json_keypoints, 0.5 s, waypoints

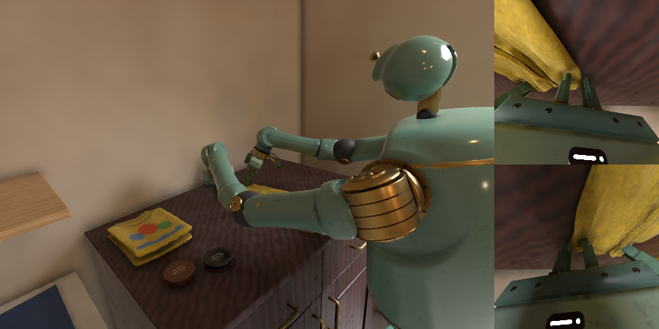R 713 -47 18, 34 29 -89, -57 82 5, 22. L 710 90 18, 34 -30 -89, 57 82 -5, 22. Base. Camera -73 672 487, 69 -64 -35, -70 -72 -6
{"right": {"points": [671.5, -82.5, 125.3, 724.6, -64.6, 17.1, 700.8, -30.3, 19.1]}, "left": {"points": [669.7, 125.7, 125.3, 722.4, 107.4, 17.1, 698.5, 73.2, 19.3]}, "base": [0.0, 0.0, 0.000]}

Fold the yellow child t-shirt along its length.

{"right": {"points": [669.2, -78.1, 123.9, 719.6, -57.7, 15.6, 700.0, -29.4, 17.3]}, "left": {"points": [666.8, 120.6, 124.0, 716.6, 98.8, 15.7, 697.9, 72.1, 17.4]}, "base": [-0.1, 0.0, 0.000]}
